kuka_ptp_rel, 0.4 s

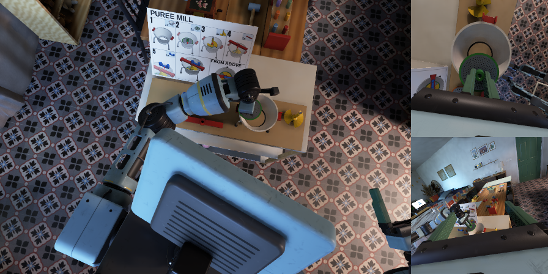R joints 32 63 47 127 -78 63 6, 417 -390 497, 83 55 -7, 54 -83 -14, 110. L joints 99 3 -62 65 -111 95 -26, 590 -26 170, 4 -22 -97, -99 -16 0, 18. Torso joints 422. Base. Camera 265 27 1073, 17 7 -98, 38 -93 0

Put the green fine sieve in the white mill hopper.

L: PTP_REL {A1 1.72, A2 -4.96, A3 -0.79, A4 -7.29, A5 -0.14, A6 -1.40, A7 -2.26}
L: GRIP(0.0)
